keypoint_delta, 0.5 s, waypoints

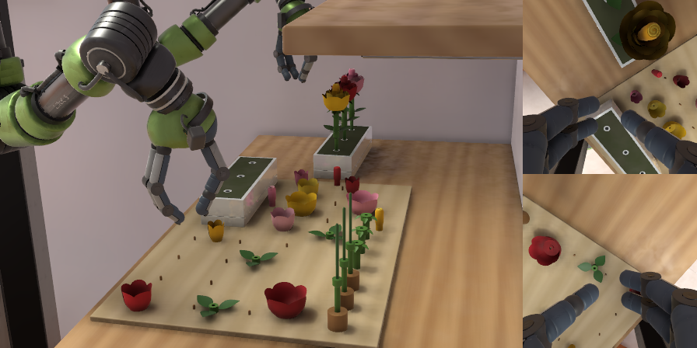R -110 353 920, 0 100 0, -91 0 -41, 20, tips 0 -19 146, 12 18 147, -12 18 147. L 64 310 1580, 0 100 0, 58 0 -81, 20, tips 0 19 145, 12 -18 146, -12 -18 146. Base. Camera 546, -1 32 95, 100 4 0

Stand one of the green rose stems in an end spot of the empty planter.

R555495497500501507498501492t500500500i500499499m500499499 L529489531515500485482500516t500511501i500489501m500489501 B500500500
